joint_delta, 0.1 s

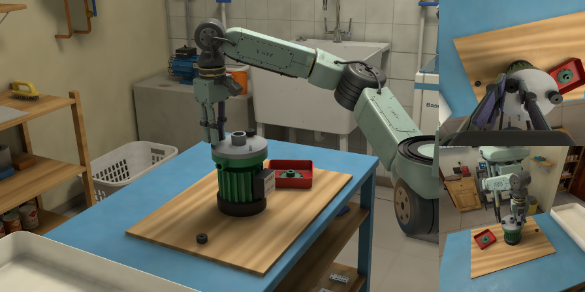R joints 61 109 -74 77 -74 109 -141, 746 -182 210, 0 0 -100, -30 -95 0, 23. Torso joints 582. Base. Camera 170 943 676, 42 -83 -37, -90 -43 -6

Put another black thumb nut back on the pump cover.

R502497499505499497502495 B500500500
